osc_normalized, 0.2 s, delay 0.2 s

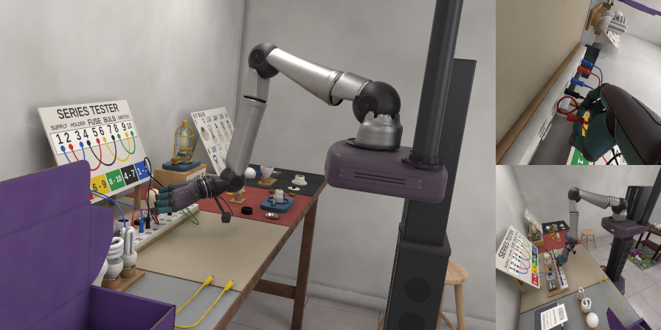R 621 54 74, 93 0 -36, 0 100 0, 1, tips 17 34 106, 19 56 108, 6 45 63, -10 43 56, -22 42 51. Base. Camera 14 1291 506, 26 -94 -21, -95 -29 9

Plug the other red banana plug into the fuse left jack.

[0.002, -0.001, -0.030, 0.000, 0.000, 0.000, 1.00, 0.000, 0.000, 0.000, 0.000, 0.000, 0.000, 0.000, 0.000, 0.000, 0.000, 0.000, 0.000, 0.000, 0.000, 0.000, 0.000, 0.000, 0.000]
